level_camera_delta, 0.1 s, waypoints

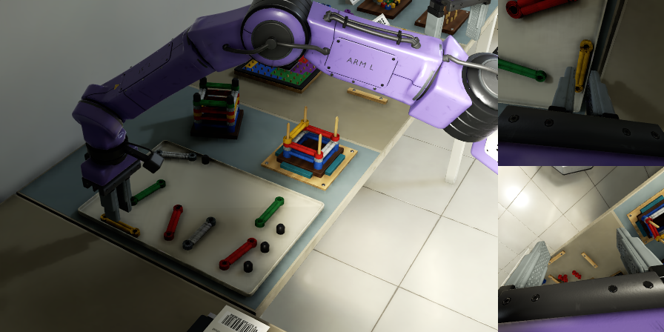R 387 581 1132, 0 100 0, -88 0 -48, 94. L -237 793 884, 0 100 0, -54 0 -84, 20. Base. Camera 1622, 0 62 79, 100 0 0

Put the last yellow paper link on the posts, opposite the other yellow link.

R500500500 L501499501500501500500 B500500500
